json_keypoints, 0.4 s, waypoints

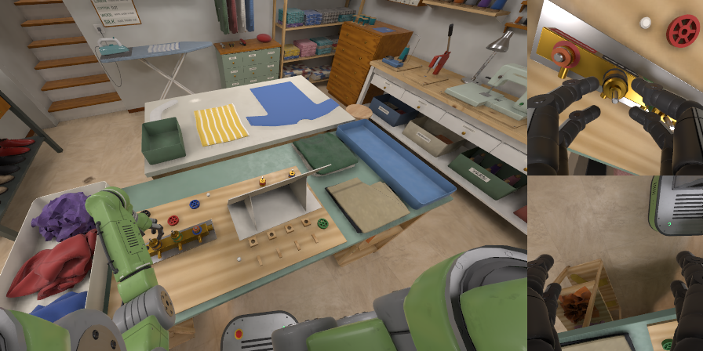R 106 -496 159, 0 0 -100, 0 100 0, 126, tips 18 -74 147, 18 74 147, -18 74 147, -18 -74 147. L 435 387 119, 0 0 -100, 71 -70 0, 33, tips 18 24 146, 18 -25 146, -18 -25 147, -18 25 146. Base. Camera 108 -8 823, 64 -7 -76, -10 -99 0
{"right": {"points": [106.3, -496.2, 278.6, 106.1, -569.2, 158.6, 106.1, -423.1, 158.7], "thumb": [18.4, -73.8, 146.7], "index": [18.4, 73.7, 146.7], "middle": [-18.4, 73.7, 146.7], "ring": [-18.4, -73.7, 146.7]}, "left": {"points": [434.7, 387.2, 238.6, 454.0, 368.6, 118.6, 416.0, 406.0, 118.5], "thumb": [18.4, 24.4, 146.5], "index": [18.4, -24.9, 146.3], "middle": [-18.4, -24.6, 146.5], "ring": [-18.4, 24.6, 146.4]}, "base": [0.0, 0.0, 0.000]}

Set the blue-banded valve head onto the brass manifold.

{"right": {"points": [106.5, -496.2, 278.7, 106.3, -569.2, 158.7, 106.3, -423.1, 158.7], "index": [18.4, 73.6, 146.7], "middle": [-18.4, 73.6, 146.7], "ring": [-18.4, -73.6, 146.7]}, "left": {"points": [436.4, 387.3, 257.1, 457.4, 371.5, 137.0, 414.3, 403.6, 137.2], "thumb": [18.0, 24.8, 147.0], "index": [18.4, -25.8, 146.2], "middle": [-18.4, -25.0, 146.4], "ring": [-18.4, 25.2, 145.9]}, "base": [0.2, -0.1, 0.000]}
